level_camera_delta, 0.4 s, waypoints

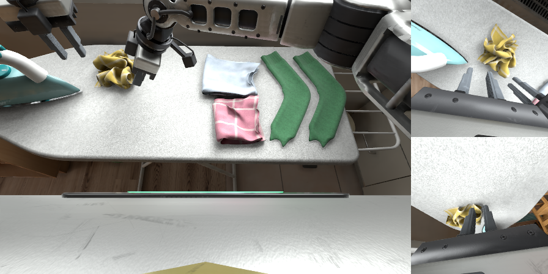R -170 392 342, -50 87 0, 0 0 -100, 18. L -305 327 359, 0 100 0, 98 0 18, 31. Base. Head 0 66. Camera 1324, 0 91 41, 100 0 0

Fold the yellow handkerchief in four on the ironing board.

R473533500500501519500 L500500500500500500500 B500500500
